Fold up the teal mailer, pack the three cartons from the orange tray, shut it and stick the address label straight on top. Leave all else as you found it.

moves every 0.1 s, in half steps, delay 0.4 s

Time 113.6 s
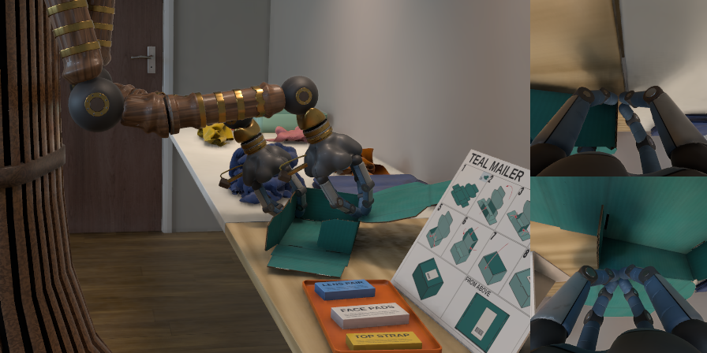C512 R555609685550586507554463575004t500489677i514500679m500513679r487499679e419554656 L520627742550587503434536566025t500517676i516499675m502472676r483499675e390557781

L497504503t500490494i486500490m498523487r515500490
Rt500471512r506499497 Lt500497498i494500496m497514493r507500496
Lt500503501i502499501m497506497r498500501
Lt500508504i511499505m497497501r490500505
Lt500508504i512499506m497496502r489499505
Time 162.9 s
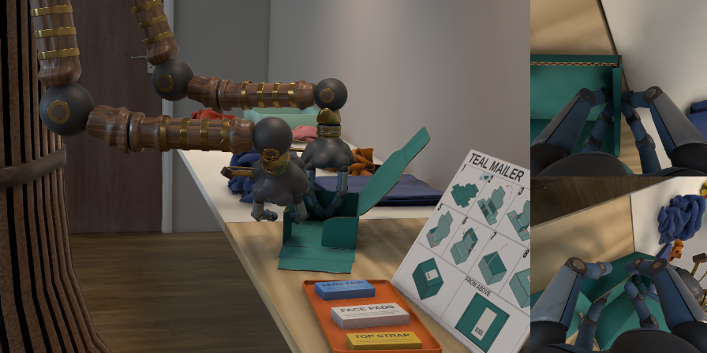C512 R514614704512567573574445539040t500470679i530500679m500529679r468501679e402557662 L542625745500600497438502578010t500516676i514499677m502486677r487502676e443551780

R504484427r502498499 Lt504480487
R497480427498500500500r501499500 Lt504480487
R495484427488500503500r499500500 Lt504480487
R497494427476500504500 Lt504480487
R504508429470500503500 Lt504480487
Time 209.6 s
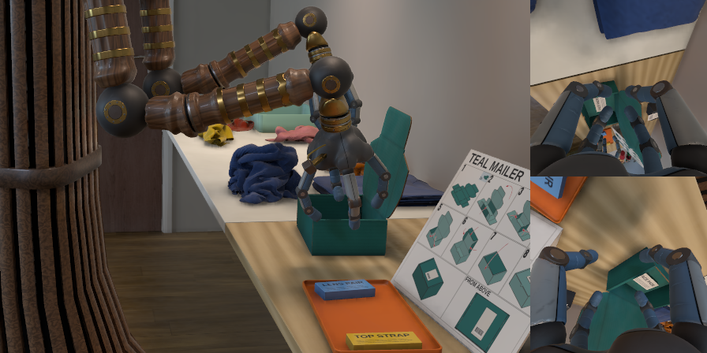C512 R545603658519595525486478597104t500438679i562500679m500561679r438500679e431556657 L551578764529593477566498575040t500530679i530500678m500470678r471500679e436557785

R500516414498534499500
R500518414500534498500
R503518415500536498500
R502518421498534500500
R499508451498520500500
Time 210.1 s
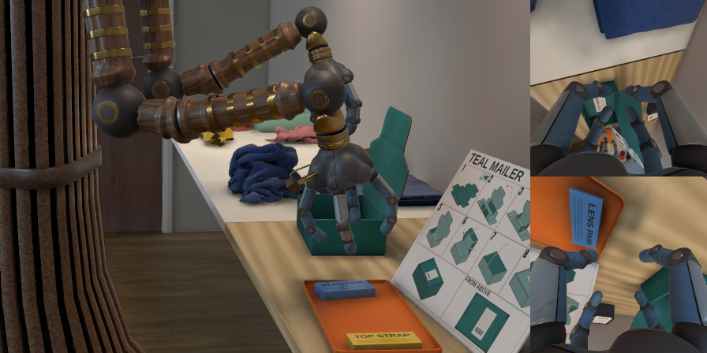C512 R546609633526595517519478596104t500438679i562500679m500561679r438500679e430556655 L551578764529593477566498575040t500530679i530500678m500470678r471500679e436557785

R499500486
hold
hold
hold
hold
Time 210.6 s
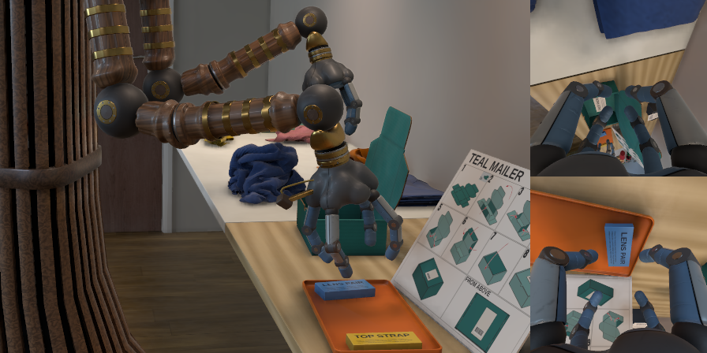C512 R547613614530595510543478587104t500438679i562500679m500561679r438500679e432555651 L551578764529593477566498575040t500530679i530500678m500470678r471500679e436557785

hold
R497498503
hold
R499498502
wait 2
R500516498t500506500i494500500m500494500r506500500
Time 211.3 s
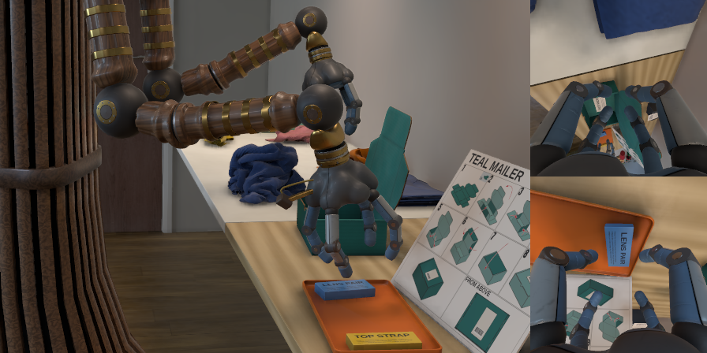C512 R547613614530595509543478588104t500438679i562500679m500561679r438500679e431555652 L551578764529593477566498575040t500530679i530500678m500470678r471500679e436557785

R499534496t500511500i489500500m500489500r511500500
R500540498t500512500i488500500m500488500r512500500
R500536498t500512500i488500500m500488500r512500500
R498528499t500501500i498500500m500498500r502500500
R498522500t500505498i494500498m500493498r507500498
R498512500t500506498i492499498m500492498r509500498
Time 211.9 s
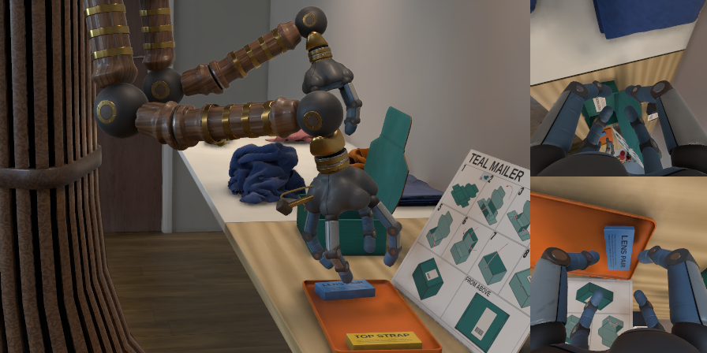C512 R547617614530595509543478588094t500443679i557500679m500557679r443500679e431555651 L551578764529593477566498575040t500530679i530500678m500470678r471500679e436557785

R498504500
Rm500495499
Ri493496498
R499500502
hold
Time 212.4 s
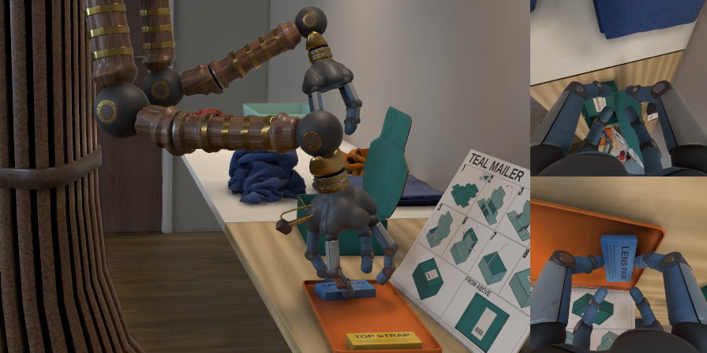C512 R547624613529595509543478588071t500453678i547502678m500544678r455500678e432555651 L551578764529593477566498575040t500530679i530500678m500470678r471500679e436557785

R498502500
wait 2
R499502502
Ri494494499
R499504502
hold
R498502500
R498496500
R498486500
R498470500
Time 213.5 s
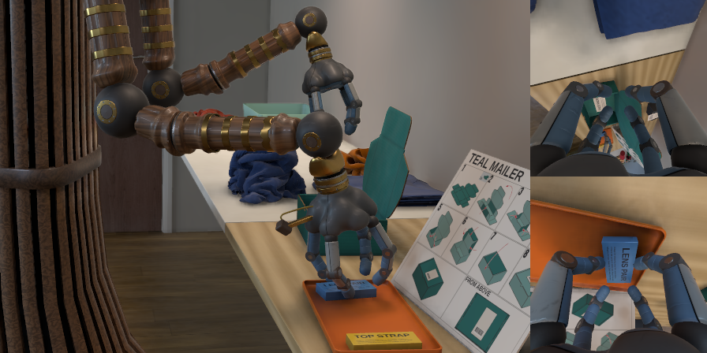C512 R547625613529595509543479588065t500455678i546503678m500540677r461500677e432555651 L551578764529593477566498575040t500530679i530500678m500470678r471500679e436557785

R498456500
R499440502
R499432502
R498454500
hold
hold
